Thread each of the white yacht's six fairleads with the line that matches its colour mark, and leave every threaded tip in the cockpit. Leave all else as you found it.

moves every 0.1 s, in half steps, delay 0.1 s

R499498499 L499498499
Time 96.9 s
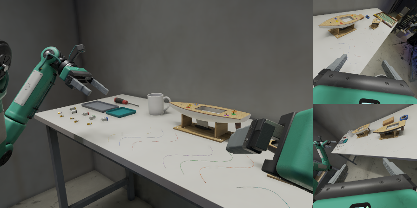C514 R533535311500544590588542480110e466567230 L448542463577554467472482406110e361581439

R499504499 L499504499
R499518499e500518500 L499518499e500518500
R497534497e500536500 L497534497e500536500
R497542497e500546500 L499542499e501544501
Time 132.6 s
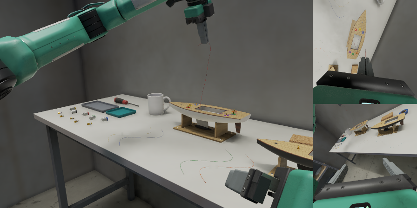C514 R533546311500544590588542479110e466578229 L544503470525593526561464571001e443484475

L540500495507516496500
L525506495
L513516496
L504524499
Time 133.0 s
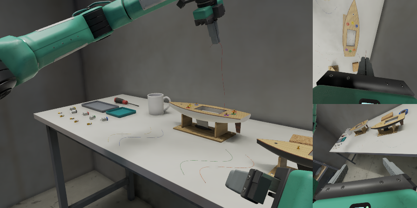C514 R533546311500544590588542479110e466578229 L553504469529592527568461562001e448483472

L499524499
L497522500
L487528510
L477538522499500501500
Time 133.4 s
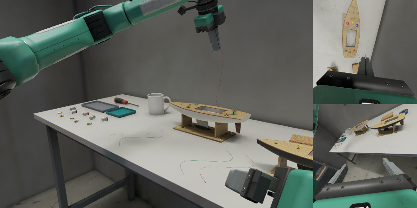C514 R533546311500544590588542480110e466578229 L553510470529592527568461562001e448486473

L464556538
L457570548499500501500
L453576552497500503500
L452576551
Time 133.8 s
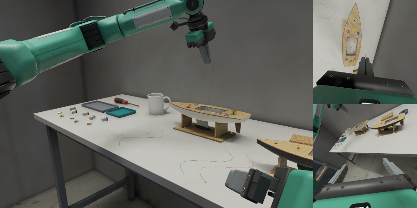C514 R533546311500544590588542480110e466578229 L546523479528593526568462563001e441493479

L453578552499500501500
L453578552497500503500e453530521
L456576546496500504500
L460576542494500506500
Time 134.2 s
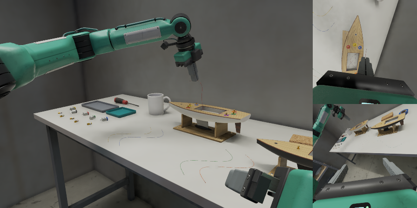C514 R533546311500544590588542480110e466577229 L536541491526594523569465563001e430501485

L464576535493500507500
L470574529491498508500
L470560524490490510500
L472542520491474508500
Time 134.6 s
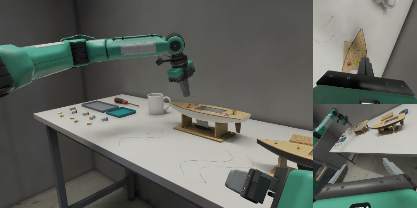C514 R533546311500544590588542480110e466577229 L529557498520596518570473566001e424507487

L476522510491446506500
L482506498490418504500e526488492
L486498491489406503500
L486494491486404500500
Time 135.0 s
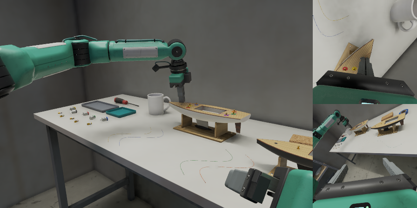C514 R533546311500544590588542480110e466578229 L525562500508598518534481592001e425507487

L482496490484404498500
L480496489480406497500
L483496486480404494500
L487496484483404491500e491500503
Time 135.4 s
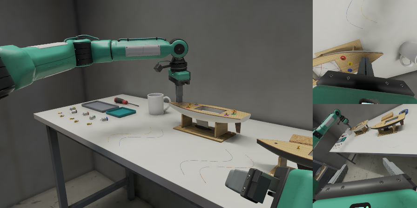C514 R533546311500544590588542480110e466578229 L522562498500600508465493593001e427507486

L490496482485404487500e480498506
L493494482487406482500
L494494483487404482500
L497494483487404484500
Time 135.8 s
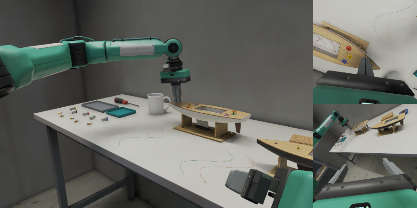C514 R533546311500544590588542480110e466578229 L520562495509600500412508547001e422508487

L502496484492404489500
L502498487496404493500
L504500487499404496500
L504500490500406494500
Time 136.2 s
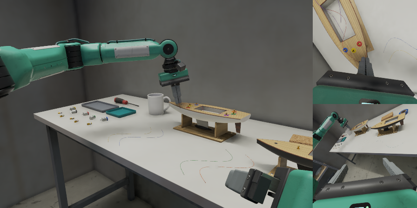C514 R533546311500544590588542480110e466578229 L520562492515599505404516478001e417510488

L507500493500424494500
L506502494501446496500e516492496
L503502497501472499500e513488496
hold
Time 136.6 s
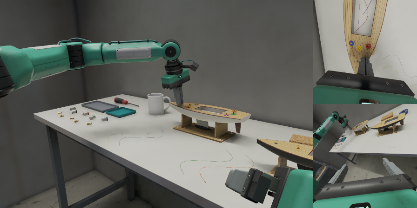C514 R533546311500544590588542480110e466577229 L522562491514598513427519435001e420509488

hold
hold
L497492494
L499486493
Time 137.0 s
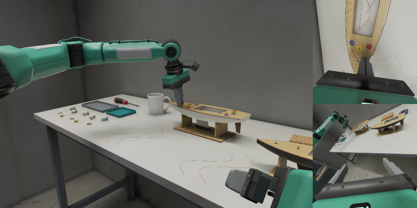C514 R533546311500544590588542480110e466578229 L522562491514598514428519434001e420508488

hold
L499494496
hold
hold
L499490496
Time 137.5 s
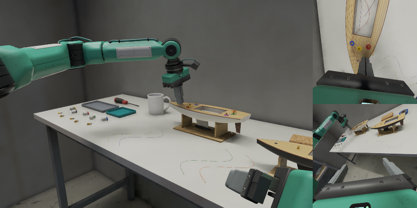C514 R533546311500544590588542480110e466578229 L522561490514598514427519434001e420508488

L499486493
L500488494
hold
hold
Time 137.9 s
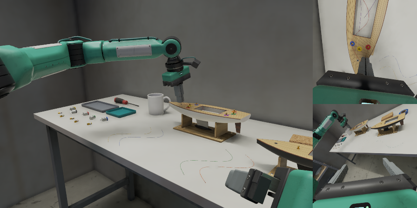C514 R533546311500544590588542480110e466578229 L523559490514598514427519434001e420508488

L497496497
hold
L497494497
L499494499
L499494499
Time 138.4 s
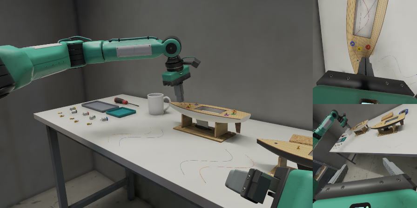C514 R533546311500544590588542480110e466578229 L522559490514598514427519434001e420508488

hold
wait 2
L500498497
L503500497
L501500496
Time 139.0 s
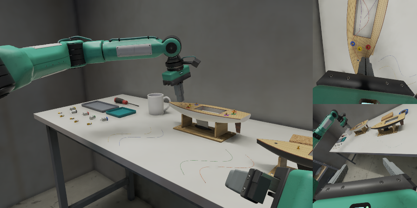C514 R533546311500544590588542480110e466578229 L523559490514598514427519434001e421508488

L501498496
L500498494
L500498494
L500500494
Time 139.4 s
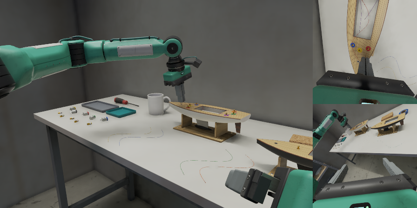C514 R533546311500544590588542480110e466578229 L524559489514598513427519434001e421507487

L503502494
L503504492
L504504490
L506504489
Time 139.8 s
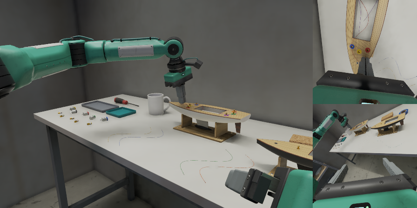C514 R533546311500544590588542480110e466578229 L524560488514598513428519434001e422507487

L506504489
L506502489
L506502489
hold
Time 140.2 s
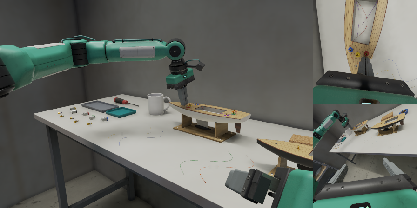C514 R533546311500544590588542480110e466578229 L526562486514598514427519434001e424507487

hold
hold
hold
L497498497501500499510
L499498499501500499508
